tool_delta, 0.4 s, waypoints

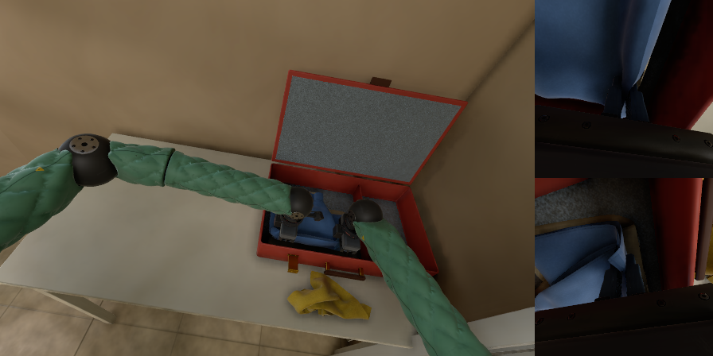R 333 741 350, 0 100 3, -15 3 -99, 8. L 148 743 378, 0 100 4, -15 4 -99, 8. Base. Camera 799, 9 76 64, 99 -12 0

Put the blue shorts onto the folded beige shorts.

R501509505500500500497 L500505503500500500497 B500500500
